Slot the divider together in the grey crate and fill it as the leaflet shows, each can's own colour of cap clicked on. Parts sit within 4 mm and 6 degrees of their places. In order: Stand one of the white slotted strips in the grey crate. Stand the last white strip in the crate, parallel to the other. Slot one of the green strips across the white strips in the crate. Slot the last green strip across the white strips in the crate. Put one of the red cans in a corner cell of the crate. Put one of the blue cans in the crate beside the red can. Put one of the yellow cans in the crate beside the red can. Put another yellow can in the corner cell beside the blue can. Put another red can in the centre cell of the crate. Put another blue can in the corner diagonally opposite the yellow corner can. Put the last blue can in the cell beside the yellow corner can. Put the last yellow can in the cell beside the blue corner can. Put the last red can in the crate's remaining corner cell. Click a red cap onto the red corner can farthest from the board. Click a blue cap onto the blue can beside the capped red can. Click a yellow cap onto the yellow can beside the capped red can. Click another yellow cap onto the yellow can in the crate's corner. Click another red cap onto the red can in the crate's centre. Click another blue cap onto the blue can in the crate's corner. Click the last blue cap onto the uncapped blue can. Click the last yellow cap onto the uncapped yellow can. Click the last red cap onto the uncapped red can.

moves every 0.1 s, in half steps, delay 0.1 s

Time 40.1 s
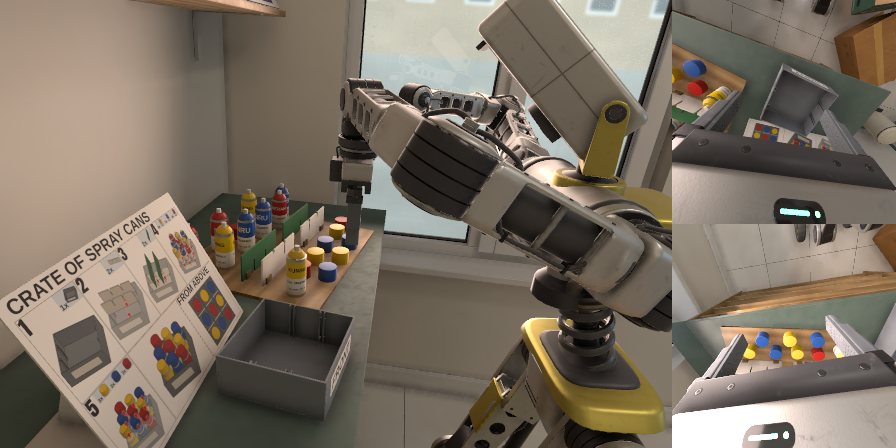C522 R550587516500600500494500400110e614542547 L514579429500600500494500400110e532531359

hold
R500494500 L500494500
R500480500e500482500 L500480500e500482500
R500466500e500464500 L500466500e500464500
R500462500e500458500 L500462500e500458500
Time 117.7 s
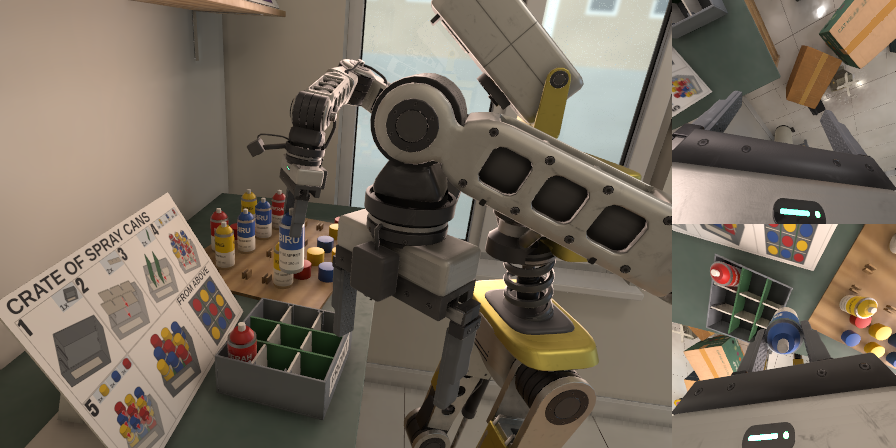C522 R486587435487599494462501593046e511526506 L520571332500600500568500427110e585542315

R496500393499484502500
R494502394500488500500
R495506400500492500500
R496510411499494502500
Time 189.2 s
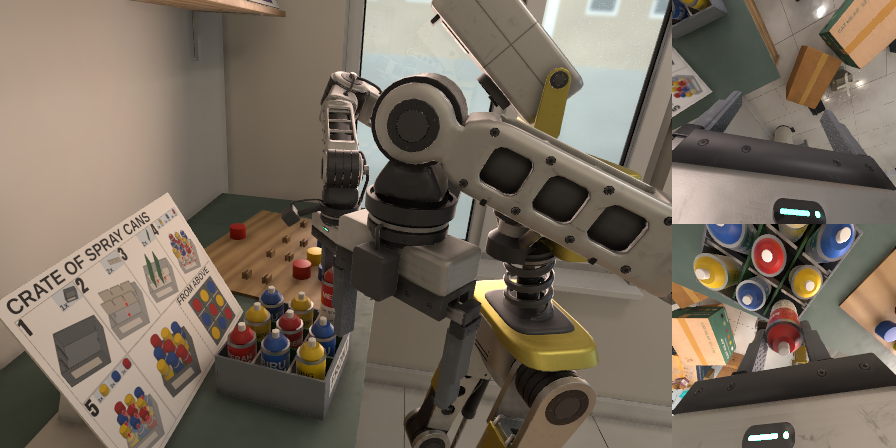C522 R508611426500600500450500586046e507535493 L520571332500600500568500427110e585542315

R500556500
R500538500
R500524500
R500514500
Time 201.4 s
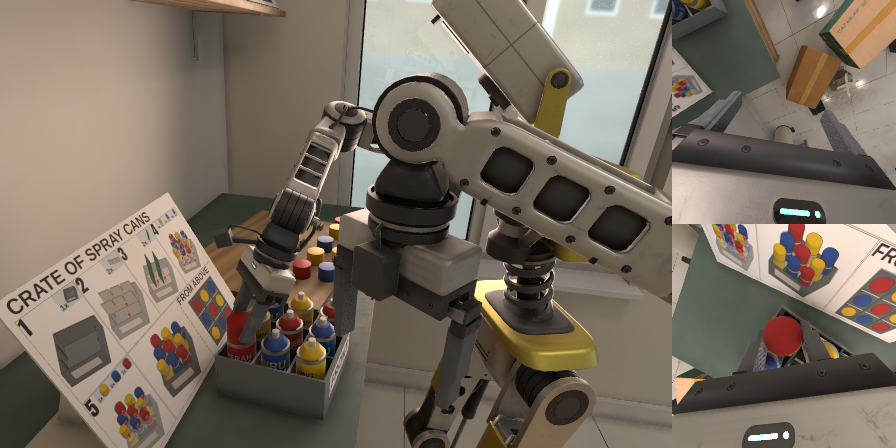C522 R469617403464591479450500586046e507544481 L520570332500600500569500427110e585542315

hold
hold
hold
hold
R500482500
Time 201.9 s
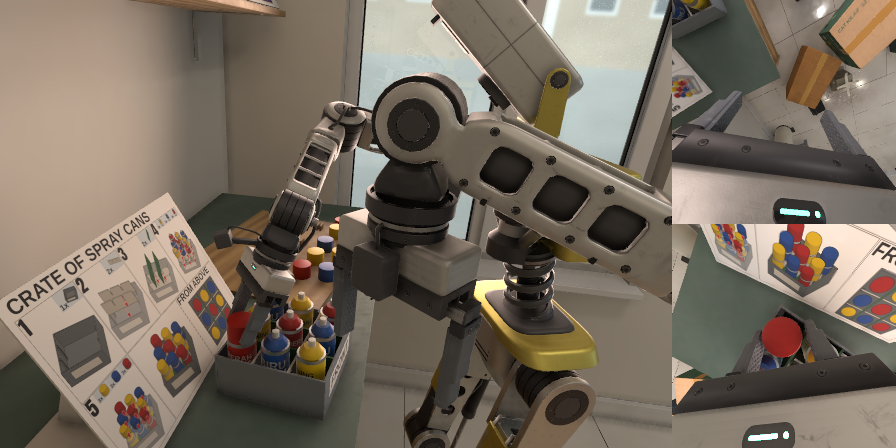C522 R469617403464591479450500586056e507545481 L520571332500600500568500427110e585542315

R502460504501500498507
R509444524
R519442548501500498500
R526468576501500496500
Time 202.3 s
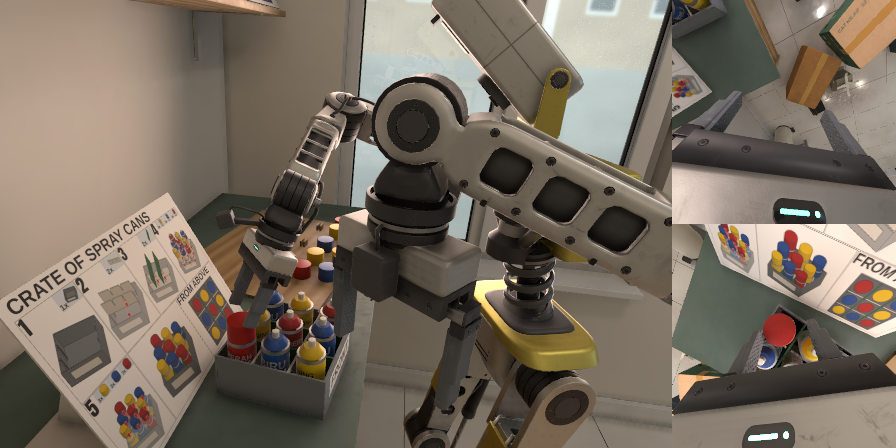C522 R471608407464591479450500586063e507540484 L520571332500600500568500427110e585542315

R533502596504500493500e500474585
R537518604505500491500
R539522604506500490500
R539522604506500490500
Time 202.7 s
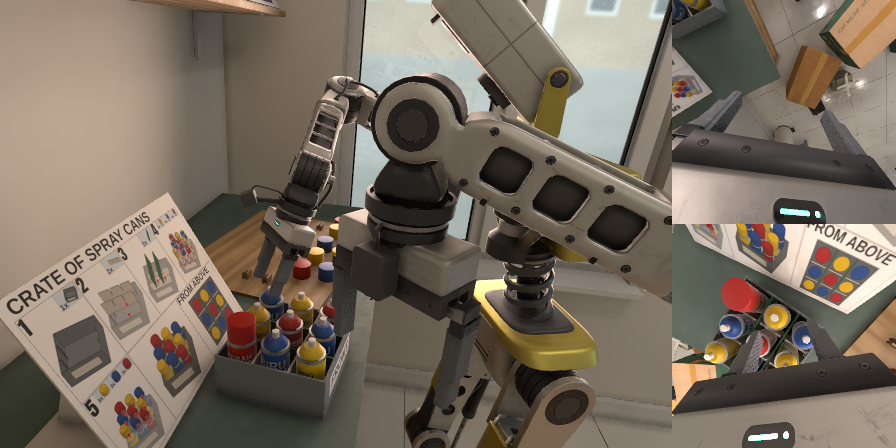C522 R479608430469594482449500586063e508534507 L520571332500600500568500427110e585542315

R538522605506500490500
R538522605506500490500
R538524605505500491500e531502586
R537524604505500491500
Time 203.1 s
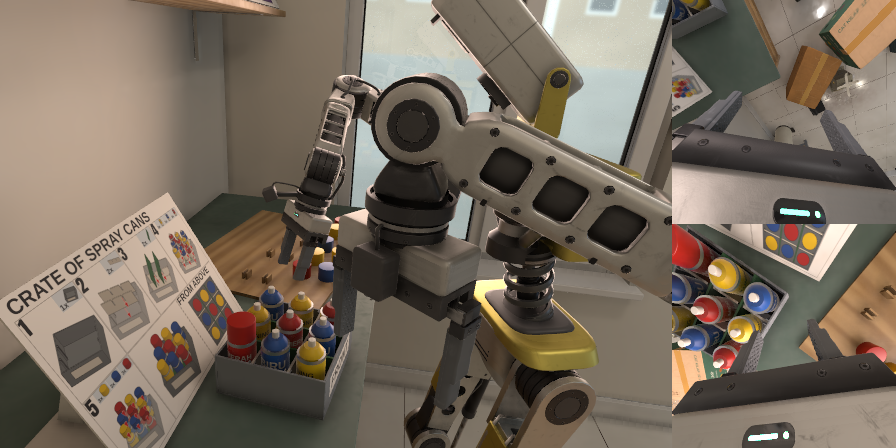C522 R488613453476596486449500586063e514534527 L520571332500600500568500427110e585542315

R537522604508500491500
R538522605508500491500
R539522604506500490500
R538526602505500491500e567538585
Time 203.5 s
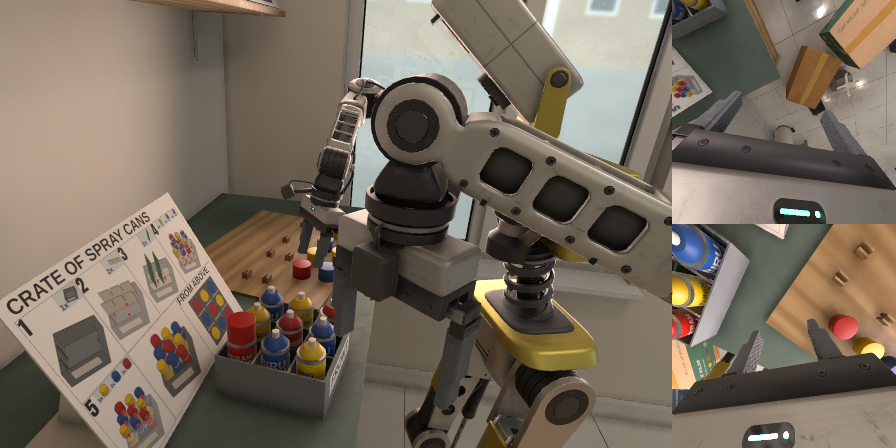C522 R495617473481598489449500586063e521537542 L520571332500600500568500427110e585542315

R536530598505500491500e574552583
R533538587e569552563
R525542572504500495500e558540546
R514536544e534524525
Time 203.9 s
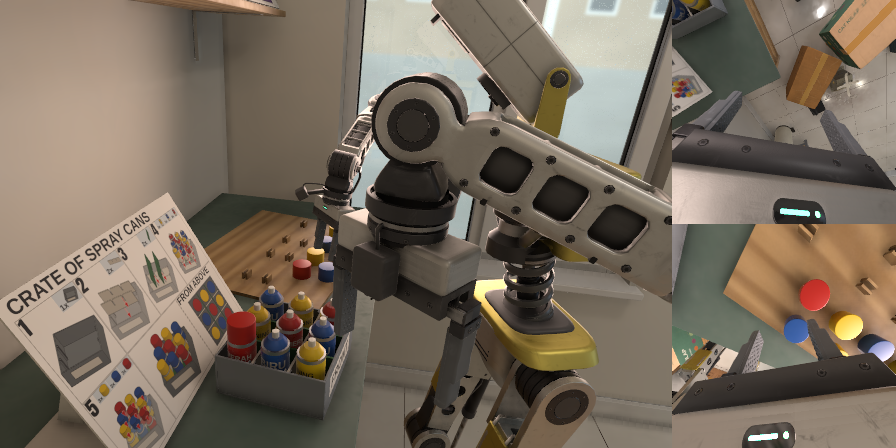C522 R503624493486599492449500586063e537546559 L520571332500600500568500427110e585542315

R507528519e512516508
R503516505
hold
hold
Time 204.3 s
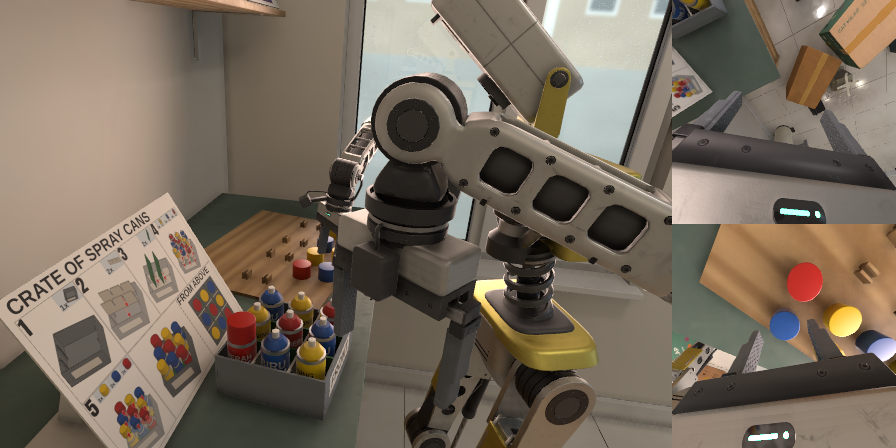C522 R505629497487599493449500586063e542551562 L520571332500600500568500427110e585542315

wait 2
R498512499
R497526500500502500500
R497542500e488518495
R500550500e487526494
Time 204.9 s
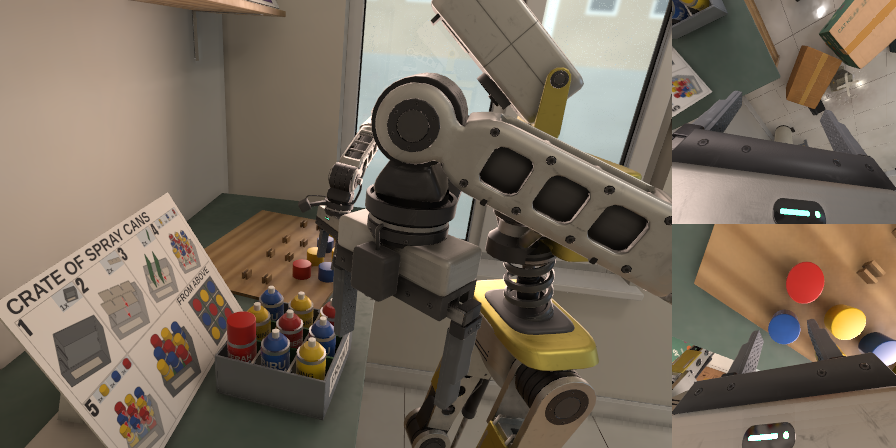C522 R504633497487599493450500587063e541551562 L520571332500600500568500427110e585542315

R500540500
R500524500
R500510500
hold
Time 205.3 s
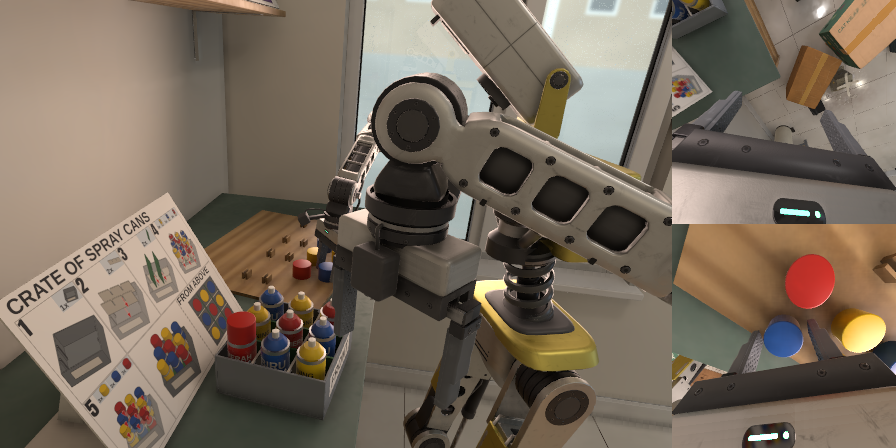C522 R504641497487599493450500587063e539555560 L520571332500600500568500427110e585542315

hold
R500500500500500500468
hold
hold
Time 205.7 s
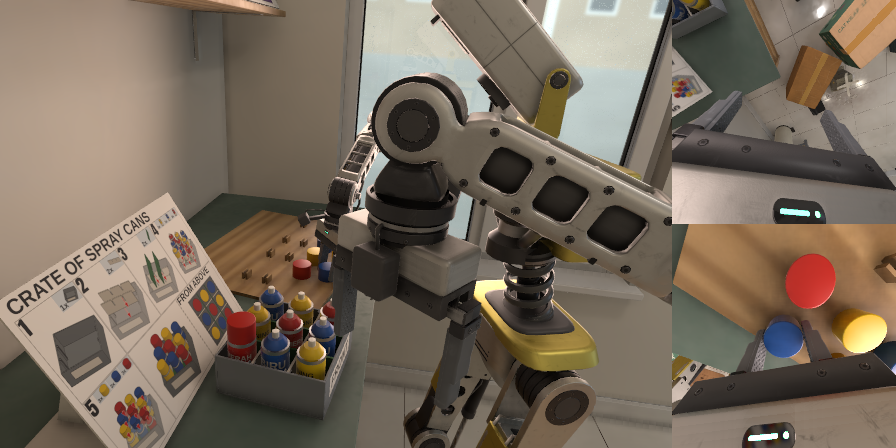C522 R504640497487599493450500587044e539555560 L520571332500600500568500427110e585542315

hold
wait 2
R500484500
R500466497
R498440485
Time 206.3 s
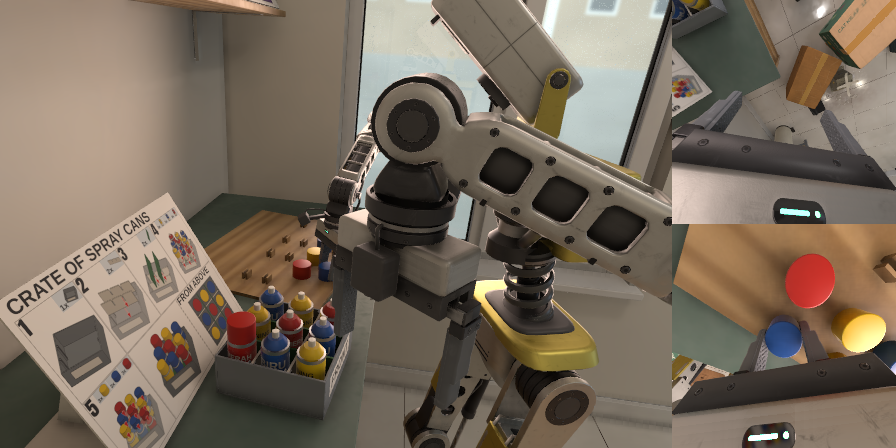C522 R504639497487599493450500587042e539555561 L520571332500600500568500427110e585542315

R495424469
R489430445
R485444423
R483460410e425468434
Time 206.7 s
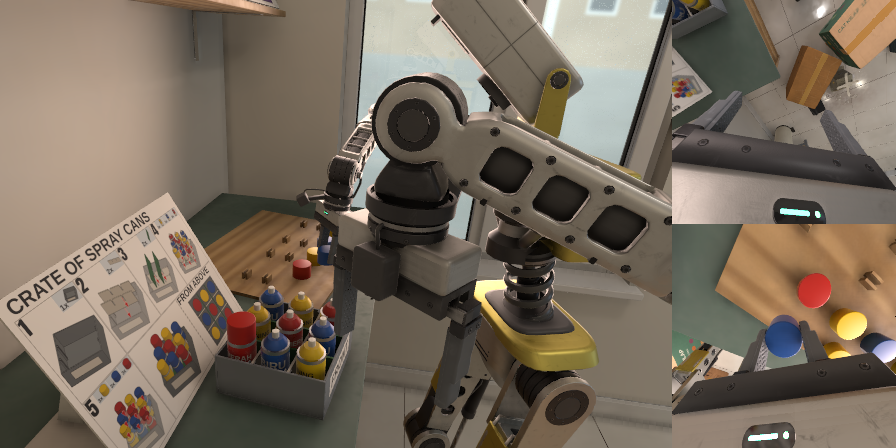C522 R503625490487599493450500587042e536551559 L520570332500600500568500427110e585542315

R482470405e426470424
R482474402e432478419
R482474402e440482413
R482474402e449484413
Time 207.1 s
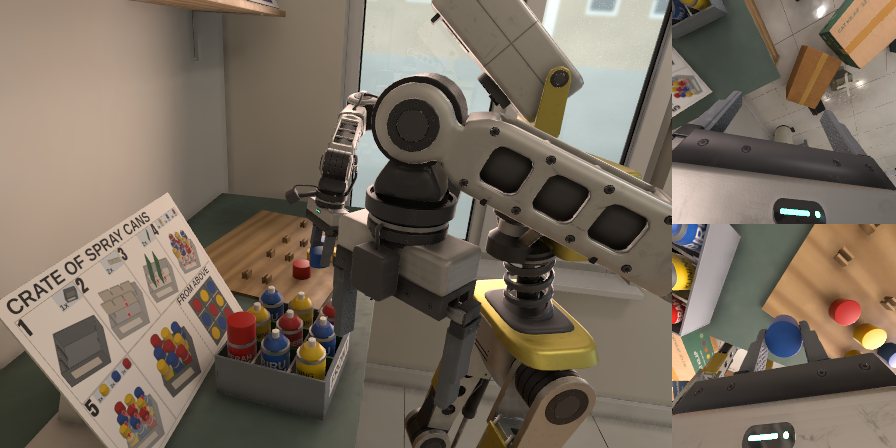C522 R498617467488599493450500587042e517544537 L520571332500600500568500427110e585542315

R481474403e457486412
R482476405e464490410
R482474402e471490411
R482476402e478490409
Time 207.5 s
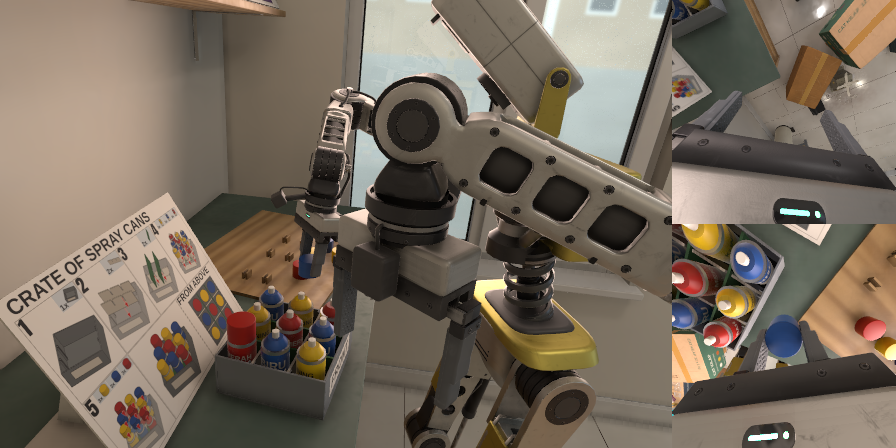C522 R495612448487599493450500587042e510542522 L520571332500600500568500427110e585542315

R481476403e486490410
R481474403
R482474402
R484480403
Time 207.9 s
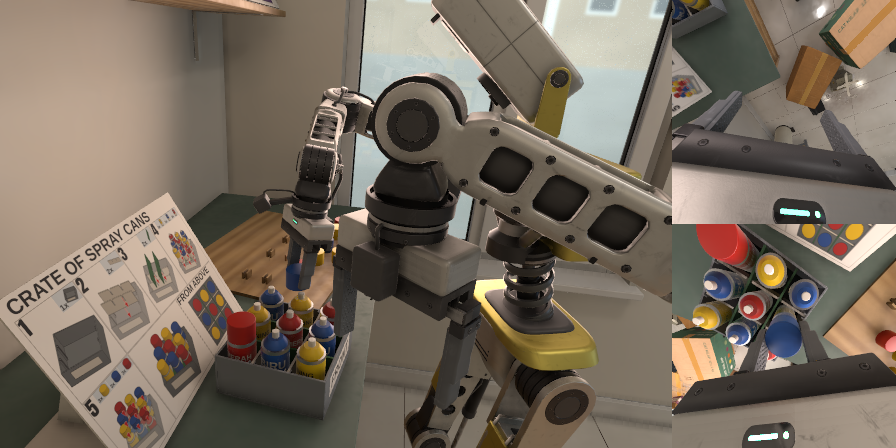C522 R490606427488599493450500587042e506540501 L520571332500600500568500427110e585542315

R481486403
R483496413
R486508424
R491516452
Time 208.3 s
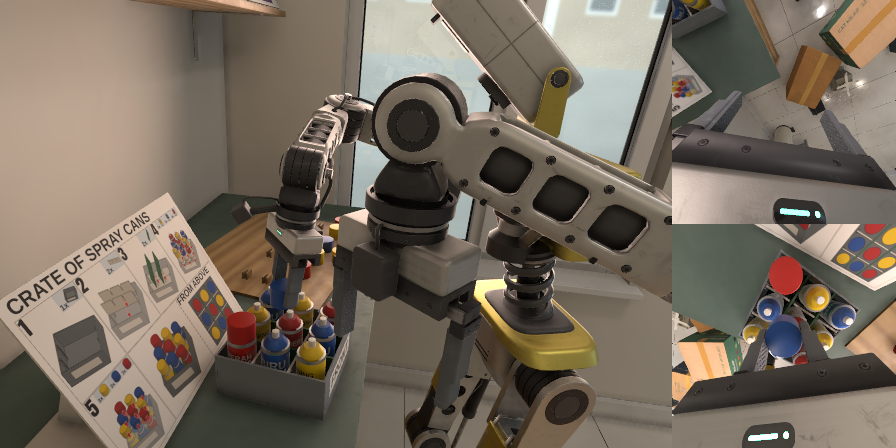C522 R487603406488599493450500587042e508541480 L520571332500600500568500427110e585542315

R494520479499498502500
R495514496
hold
hold
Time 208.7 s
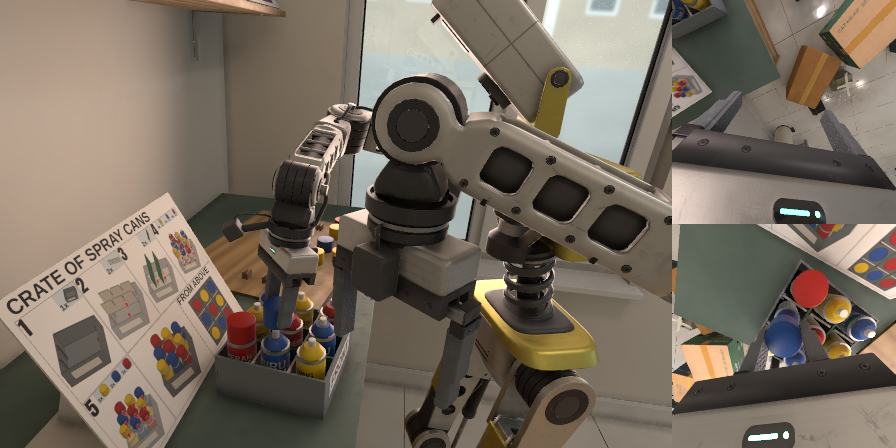C522 R485606399487599493449500586042e509544473 L520571332500600500568500427110e585542315

hold
hold
R497514500
R496528502500502500500
R499540502
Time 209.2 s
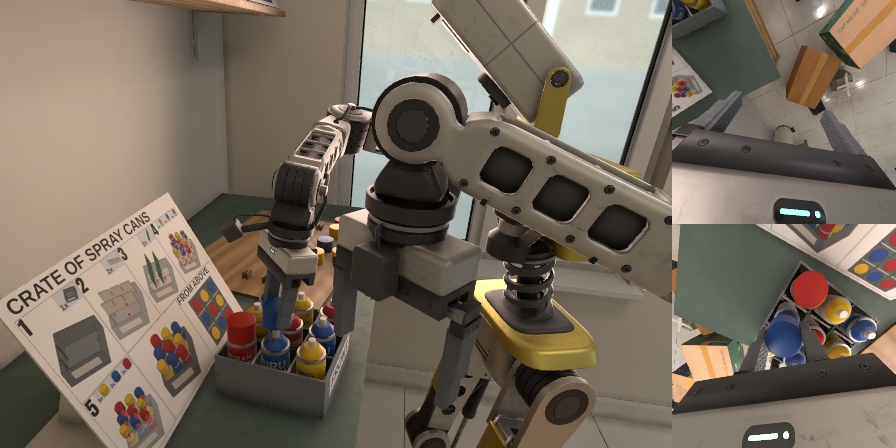C522 R485607399487599493449500586042e509545473 L520571332500600500568500427110e585542315

R499542502
R500534500
R500524500
R500518500
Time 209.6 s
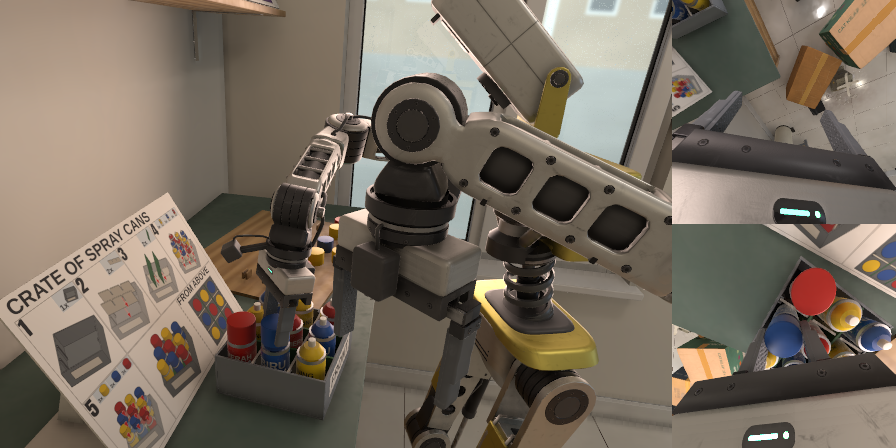C522 R485616400487599493450500587044e509550472 L520571332500600500568500427110e585542315

R498516499
R500520497
R498526499
R498528499
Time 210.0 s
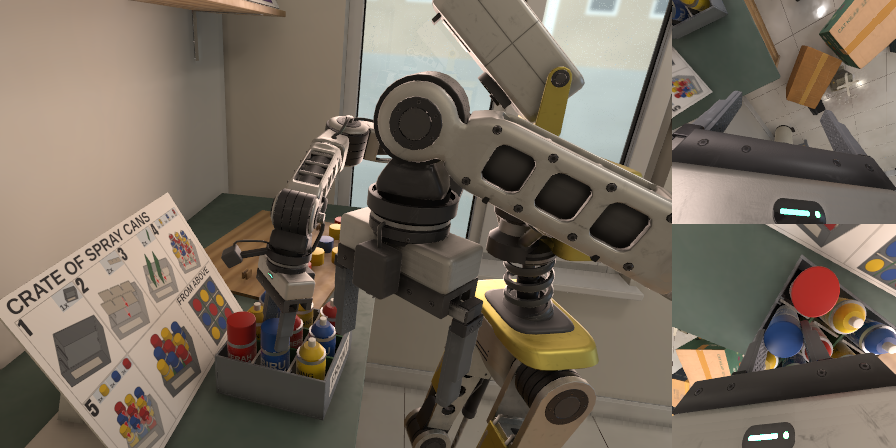C522 R484617400487599493450500587045e509550472 L520570333500600500568500427110e585542315

R500530497
hold
hold
R498524499
R501516498
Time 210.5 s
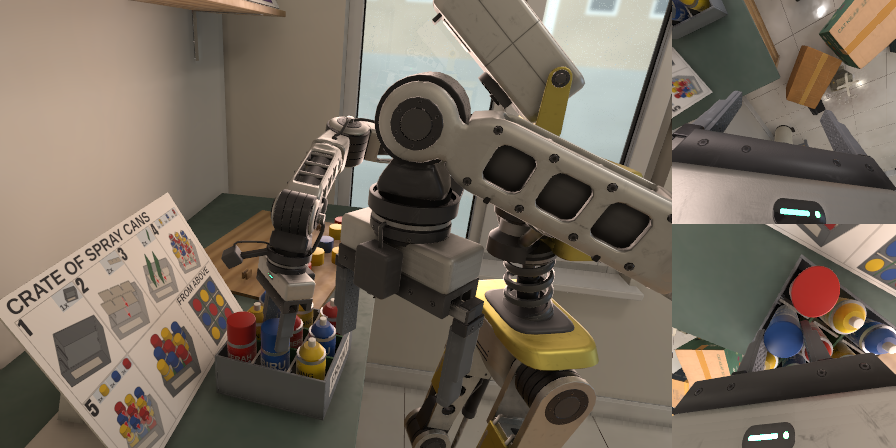C522 R484617400487599493450500587046e509550472 L520570333500600500568500427110e585542315

R501510498
R501506498
R501504498
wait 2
R501504498498500499510
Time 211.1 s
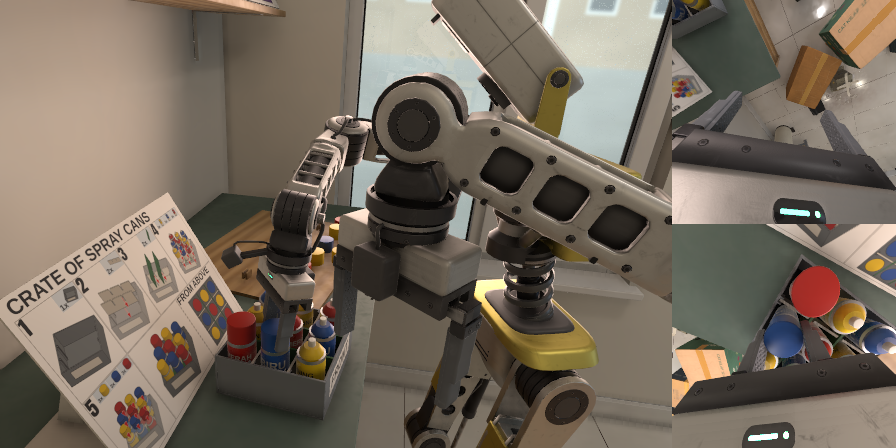C522 R484617400487599493450500587046e509550472 L520570332500600500569500427110e585542315

hold
hold
hold
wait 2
R500484500
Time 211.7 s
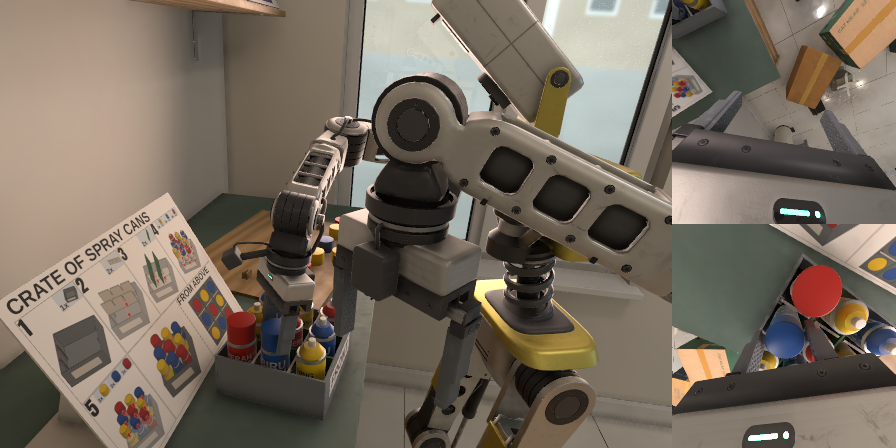C522 R485618399488599492450500587056e509550472 L520570332500600500568500427110e585542315

R499464504500500500507
R502446523
R503440545
R506462575501500498500
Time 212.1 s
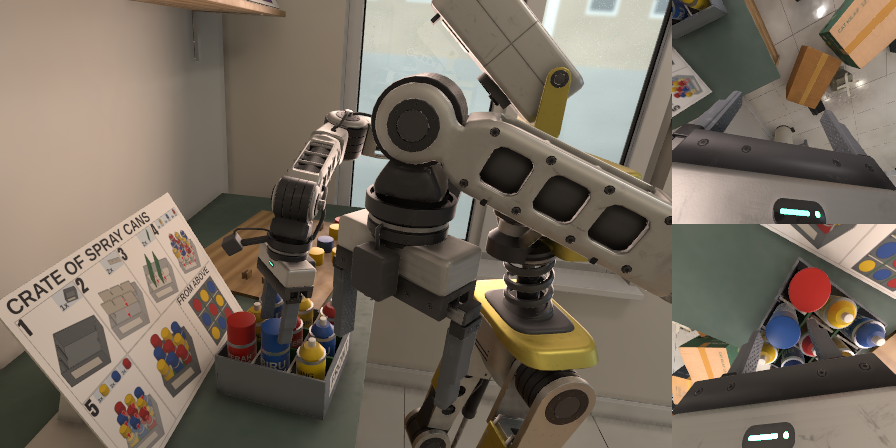C522 R485611401487599492450500587063e508546475 L520571332500600500568500427110e585542315

R509494596503500497500
R510514604503500497500
R508518606504500495500
R508518606502500494500e503498593
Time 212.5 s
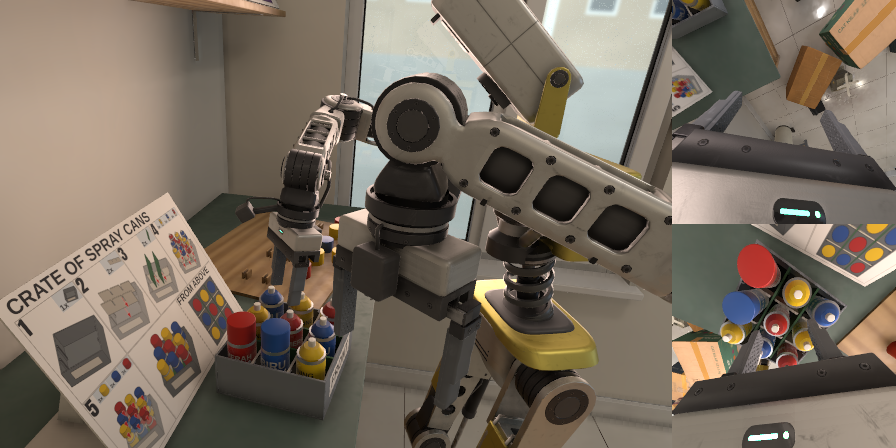C522 R487607421488599493450500587063e506542495 L520571332500600500568500427110e585542315

R510518604502500494500e511498594
R510518604e516504591
R510518604504500495500e523504595
R508518606504500495500
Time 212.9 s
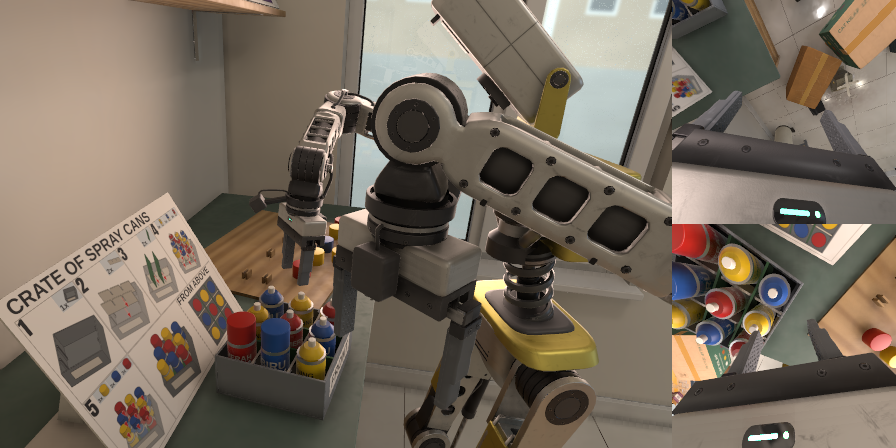C522 R489611444491599494450500587063e508542516 L520571332500600500568500427110e585542315

R508516603504500495500
R510516604
R510516604503500497500
R510518604504500495500
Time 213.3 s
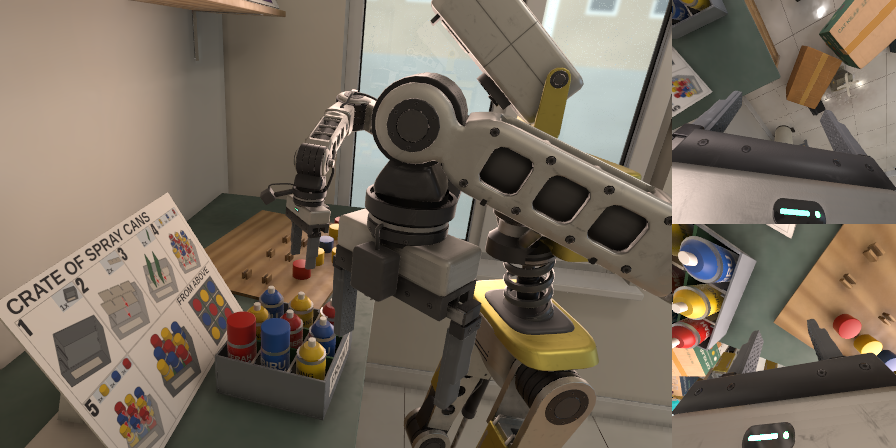C522 R491614467494600496450500587063e516544536 L520571332500600500568500427110e585542315

R510518604504500495500
R510516604504500495500e563510568
R510518604e565510559
R508522603503500497500e568516556
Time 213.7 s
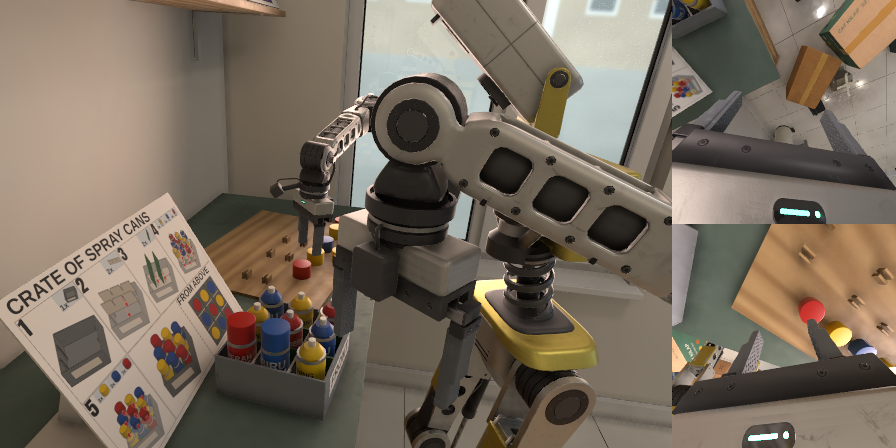C522 R494618493497600499450500587063e533548556 L520570332500600500568500427110e585542315

R508526600501500496500e565520547
R506532590503500497500e556516536
R506538575
R503534548501500498500
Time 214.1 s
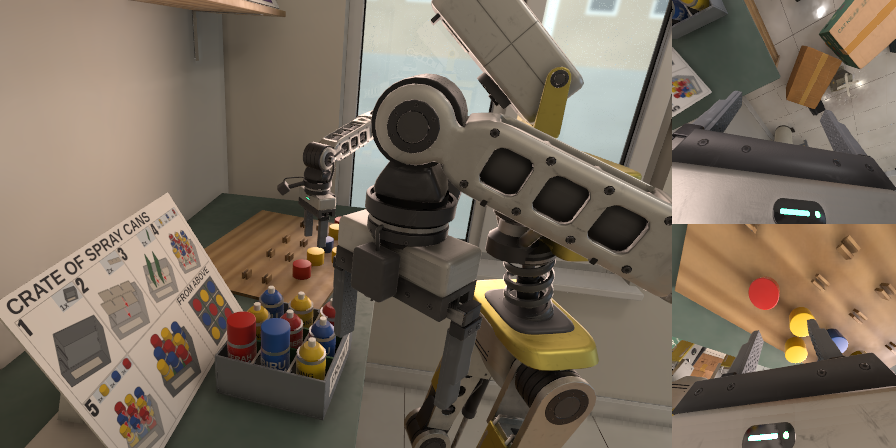C522 R496624512499600499450500587063e544551563 L520571332500600500568500427110e585542315

R502530523
R501516508
hold
hold
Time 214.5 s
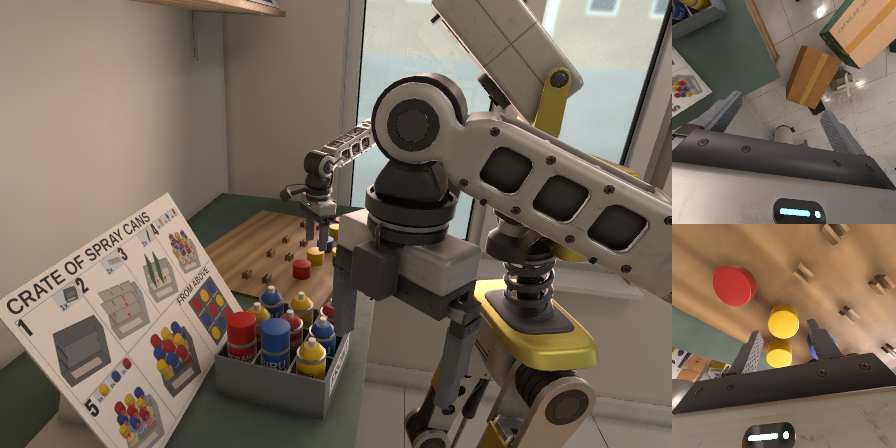C522 R496630519500600500450500586063e547553565 L520571332500600500568500427110e585542315

hold
hold
R500512497
R500526497
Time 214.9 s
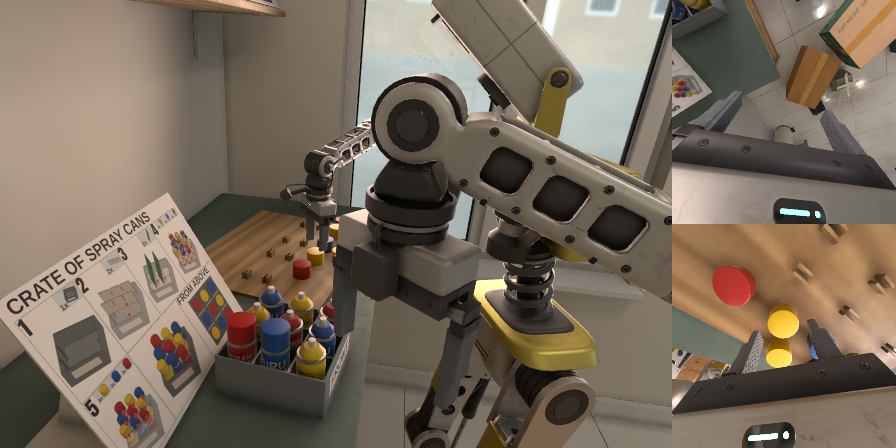C522 R496630518500600500450500587063e547553565 L520571332500600500568500427110e585542315

R501540498
R500548500
R500540500
R500524500
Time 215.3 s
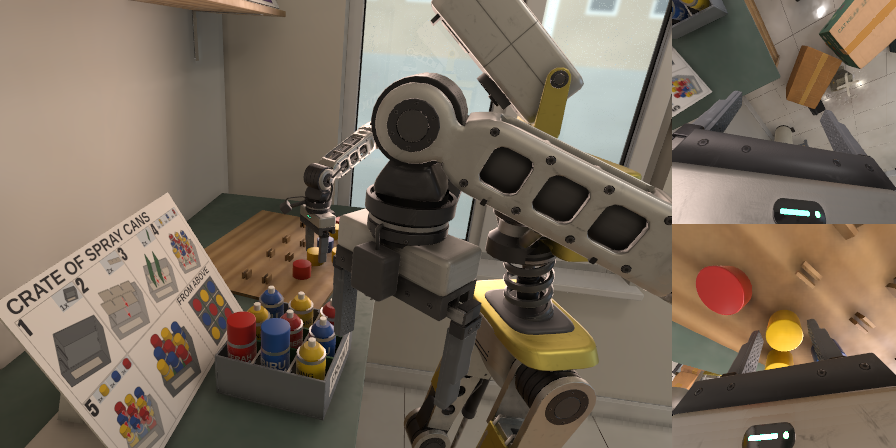C522 R496640518500600500450500587063e544555563 L520571332500600500568500427110e585542315

R500510500
hold
R500500500
R500500500500500500468
hold
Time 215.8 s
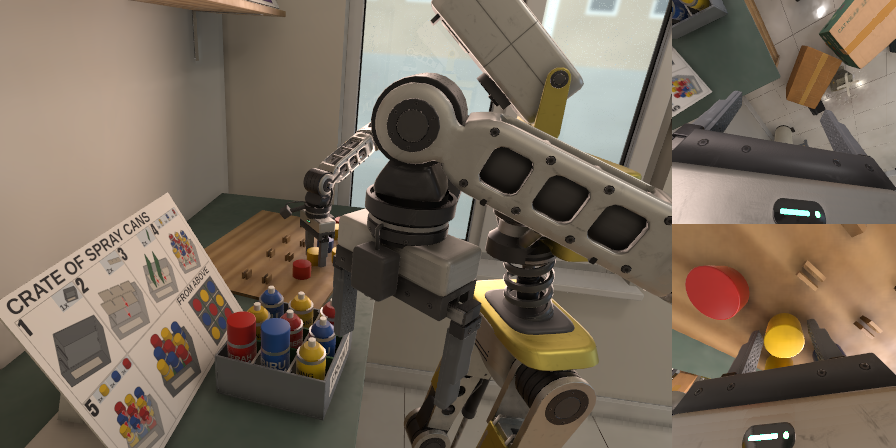C522 R496641518500600500450500587063e544555563 L520571332500600500568500427110e585542315

hold
hold
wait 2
R500482500500500500490
R498460496
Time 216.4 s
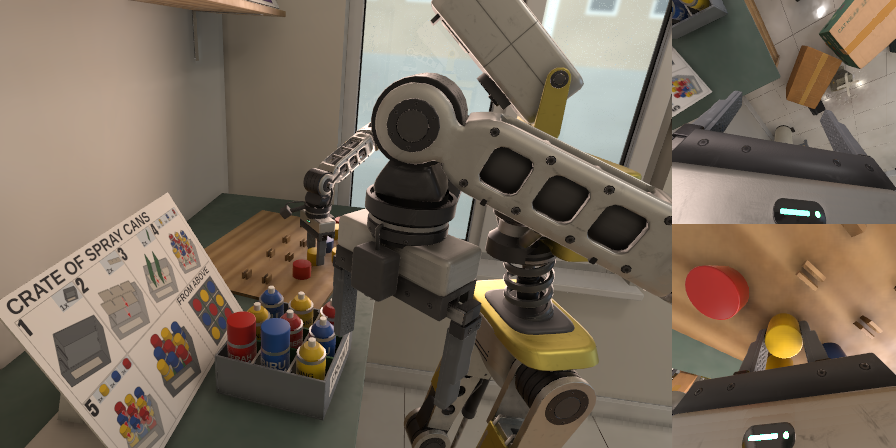C522 R496641518500600500450500587042e544555563 L520571332500600500568500427110e585542315

R495440475
R490430451
R484442425e451476471
R480462405e430474452
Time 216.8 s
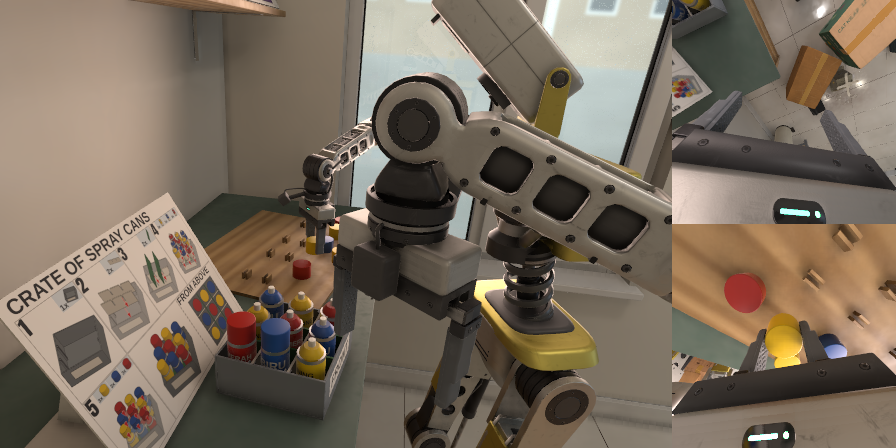C522 R495629513500600500450500587042e543553563 L520570332500600500568500427110e585542315

R478472398e422474437
R476474397e428484434
R476474397e433482428
R479476397e440484426
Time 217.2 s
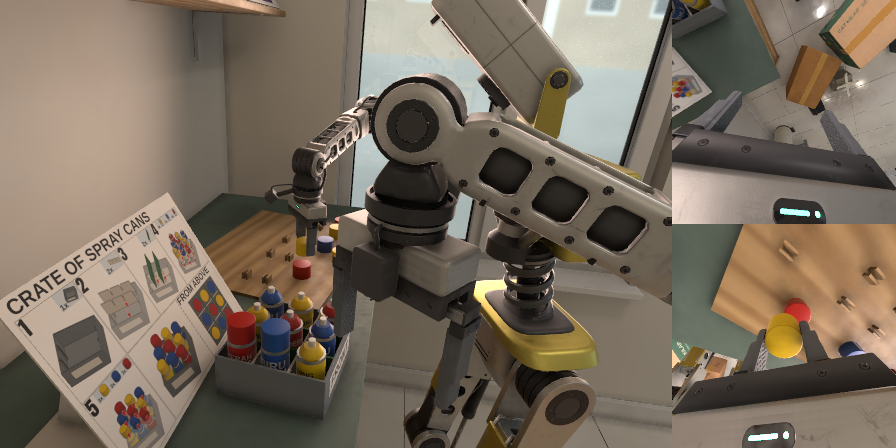C522 R490622491500600500450500587042e526548550 L520570332500600500568500427110e585542315

R479474397
R478474398
R478474398
R479474397
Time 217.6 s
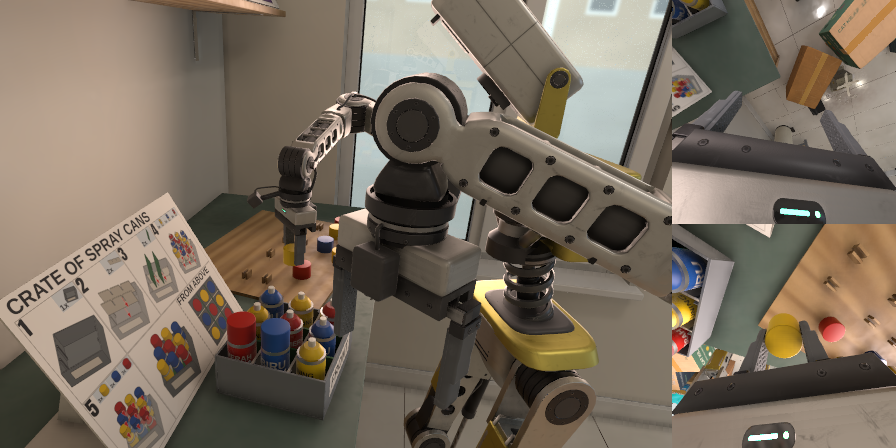C522 R485616468500600500450500587042e514545532 L520571332500600500568500427110e585542315

R476474397
R476474397
R478474398
R478478398
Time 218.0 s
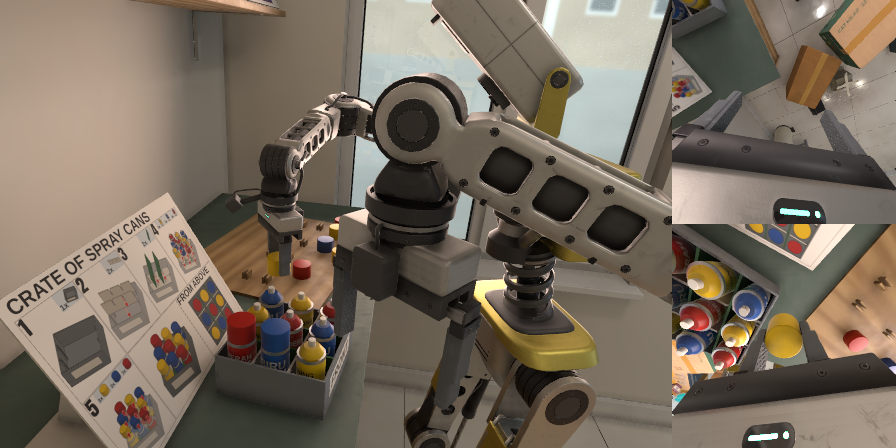C522 R479610442501600500450500587042e506544505 L520571332500600500568500427110e585542315

R479482402
R481488412
R484498436
R490508462
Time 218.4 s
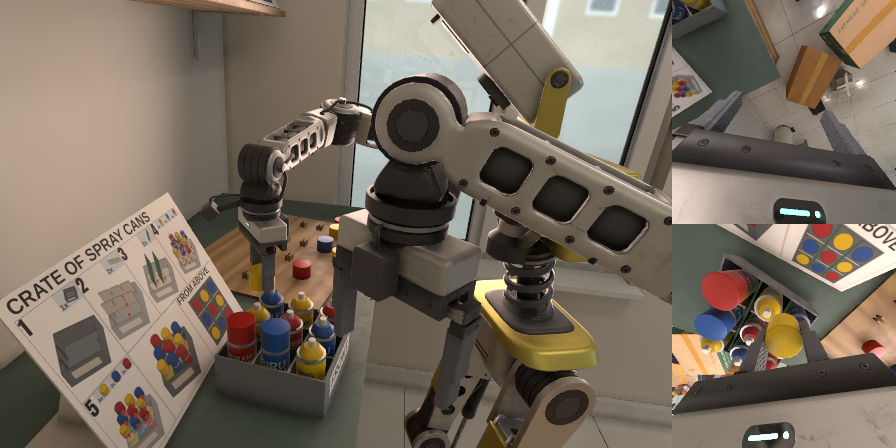C522 R475606422501600500450500587042e506545485 L520571332500600500568500427110e585542315

R495508485
R498504496
hold
hold
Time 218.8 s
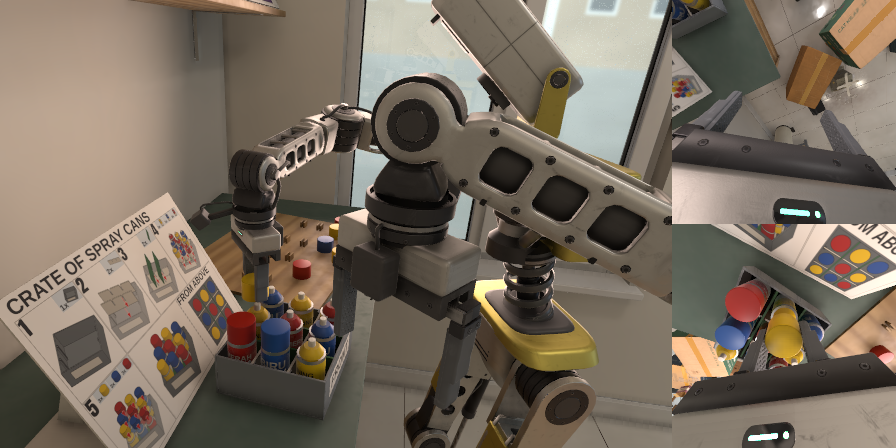C522 R474607419500600500450500587042e507546483 L520571332500600500568500427110e585542315

hold
R502512501
R502526501
R500538500
R500540500
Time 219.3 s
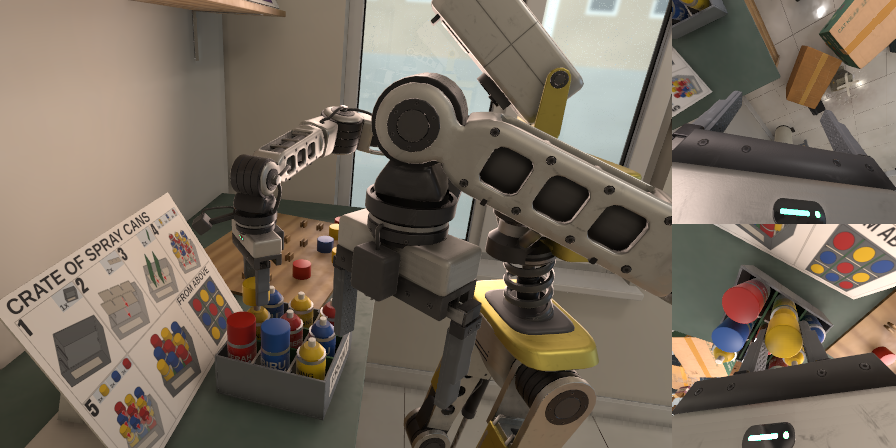C522 R474611419500600500450500587043e506548483 L520571332500600500568500427110e585542315

R501534498
R500524500
R500518500
R500516500
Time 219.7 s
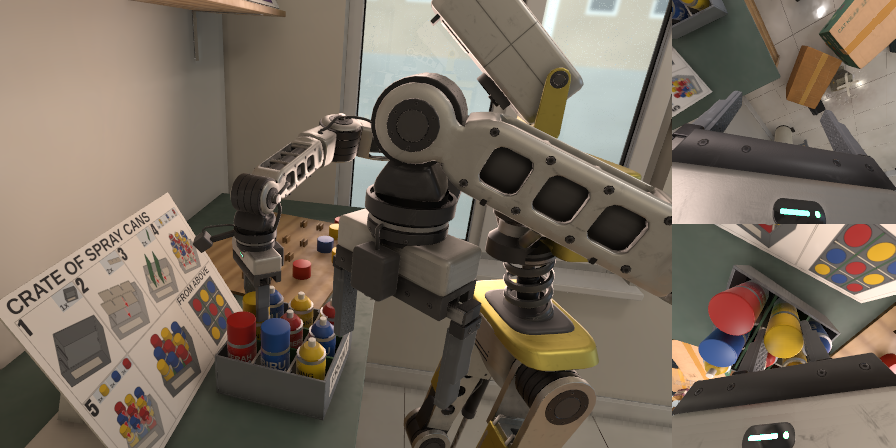C522 R474618419500600500450500587045e506551482 L520571332500600500568500427110e585542315

R500520500
R500526500
R500528500
R498530499500500500500
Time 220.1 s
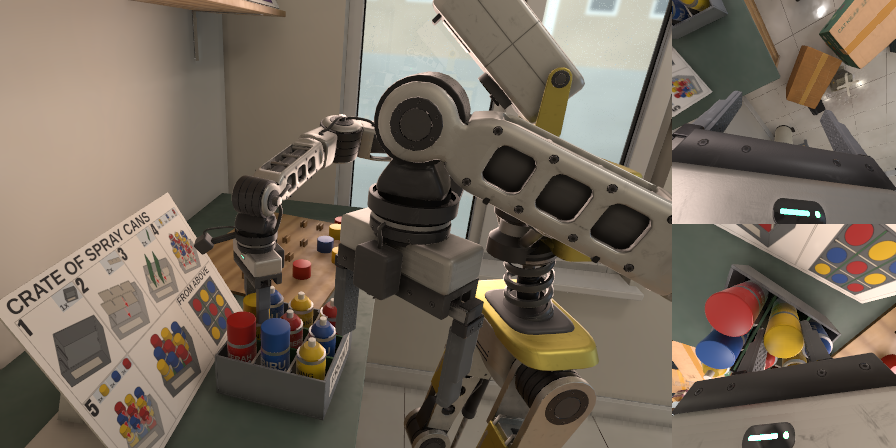C522 R474618419500600500450500587045e506551482 L520570333500600500568500427110e585542315

hold
hold
R500522500
R500516500
R500510500
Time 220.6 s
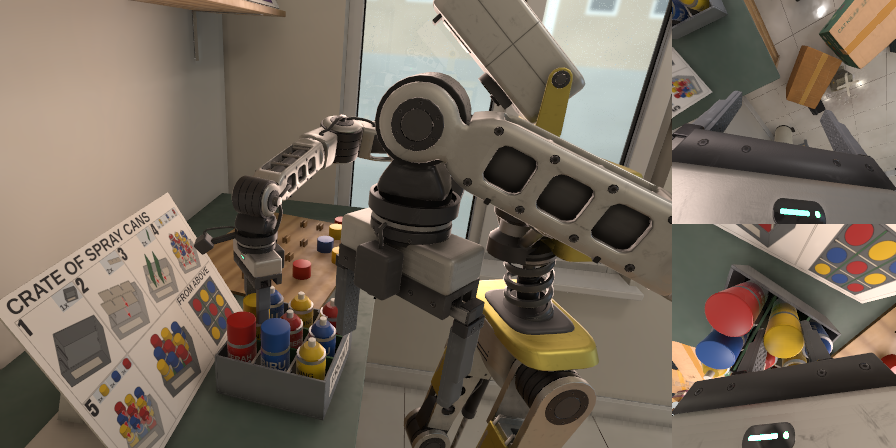C522 R474618419500600500450500587046e506551482 L520570333500600500568500427110e585542315

R500504500
hold
hold
hold
R498504499500500500510
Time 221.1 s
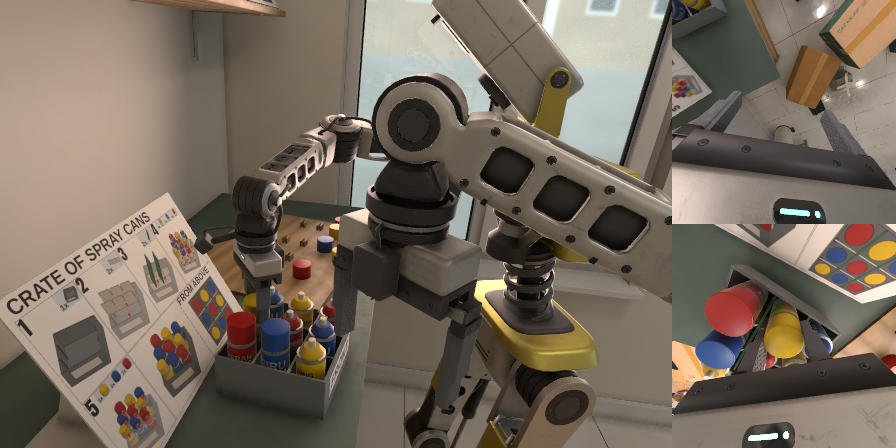C522 R474618419500600500450500587046e506551483 L520570332500600500569500427110e585542315

hold
hold
R500500500
hold
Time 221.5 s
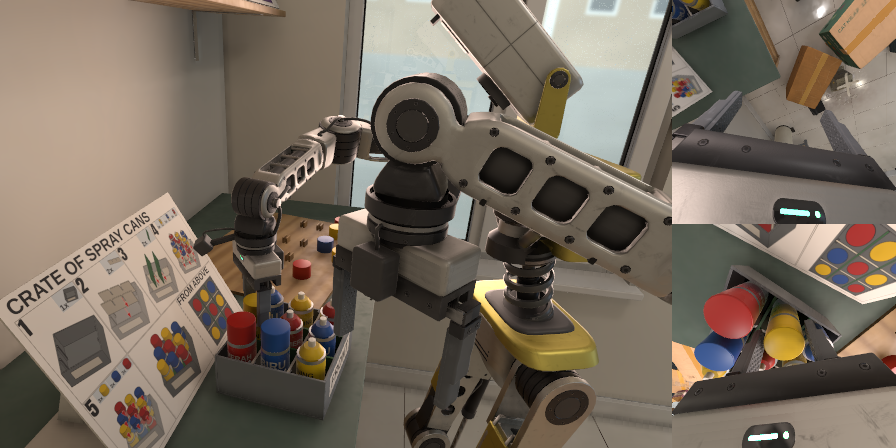C522 R474619419500600500450500587056e506552482 L520571332500600500568500427110e585542315

hold
hold
R500482500
R502462504500500500507e500472506
R508446521
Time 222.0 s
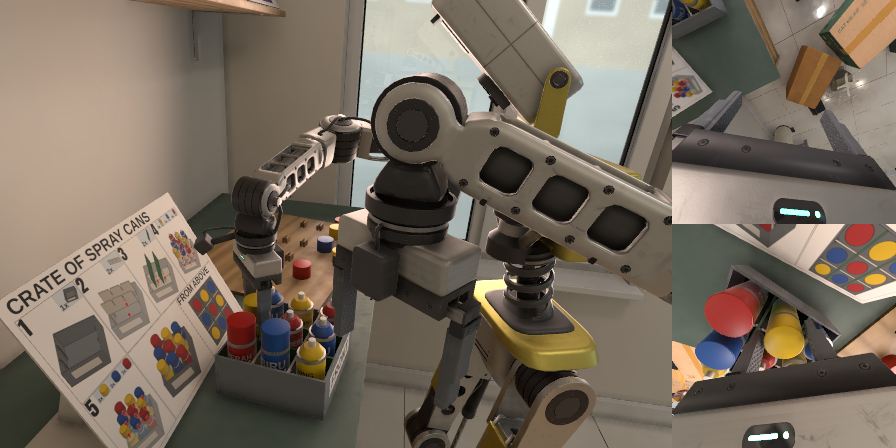C522 R474616419500600500450500587056e506549483 L520571332500600500568500427110e585542315

R517442544
R526468571
R533500590
R535518597
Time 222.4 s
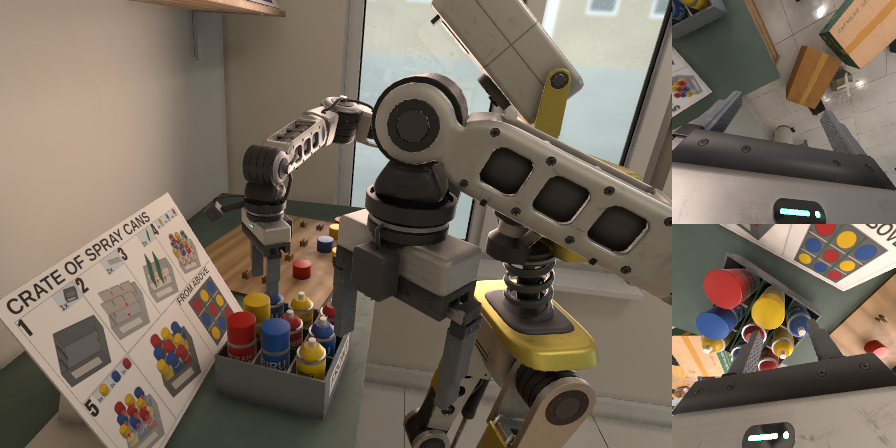C522 R478607428499600500450500587063e506543494 L520571332500600500568500427110e585542315

R536520598
R536522598
R536522598
R536522598
